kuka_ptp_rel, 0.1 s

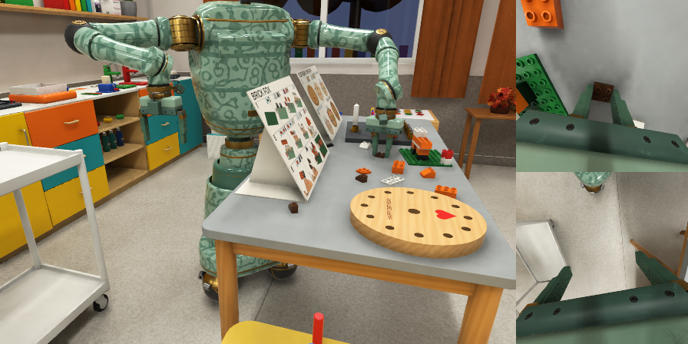R joints 111 91 -118 132 -129 92 -123, 334 -388 851, -1 0 -100, 68 74 0, 110. L joints 95 44 -115 85 -112 71 -42, 531 290 753, -1 0 -100, -90 -43 0, 31. Torso joints 264. Base. Camera 1338 -593 1110, -83 43 -35, 46 89 -1

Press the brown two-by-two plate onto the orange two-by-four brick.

L: PTP_REL {A1 0.02, A2 0.05, A3 -0.01, A4 0.08, A5 -0.02, A6 0.00, A7 0.02}
L: GRIP(0.0)
